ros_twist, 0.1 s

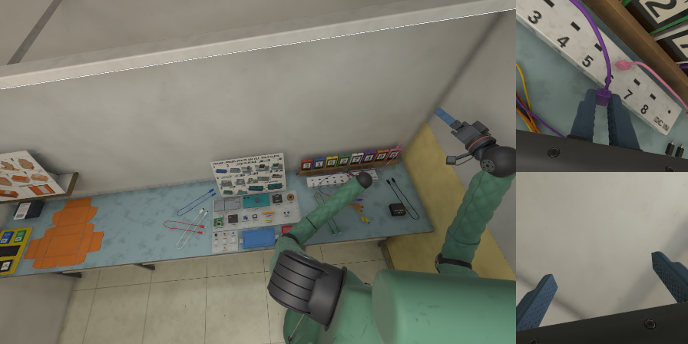R 758 -40 737, 75 65 -13, -42 62 66, 110. L 787 151 111, 43 19 -88, 78 -57 25, 15. Base. Camera -2 228 1422, 42 30 -85, 42 -90 -11

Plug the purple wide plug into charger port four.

right_twist: {linear: {x: -0.002, y: 0.005, z: 0.001}, angular: {x: 0.00, y: 0.00, z: 0.00}}
right_gripper: {position: 0.110}
left_twist: {linear: {x: -0.081, y: 0.177, z: -0.021}, angular: {x: 1.19, y: -0.53, z: -0.77}}
left_gripper: {position: 0.000}
cmd_vel: {linear: {x: 0.000, y: 0.000}, angular: {z: 0.00}}
